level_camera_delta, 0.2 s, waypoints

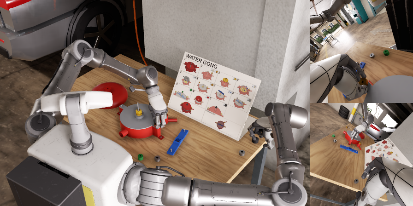R 380 1099 1114, 0 100 0, -58 0 81, 24, tips 15 23 122, 17 78 124, 7 47 80, -11 44 72. L -31 1193 1356, 0 100 1, -47 0 88, 17, tips 16 -34 134, 26 -67 135, 6 -66 136, -11 -47 60. Base. Camera 1273, -2 62 78, 100 3 0

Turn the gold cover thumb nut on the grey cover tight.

R500500500499500500500t499500500i500500500m500500500r500500500 L500500500500532501485t503469487i496517493m500518491r500501500 B500499500
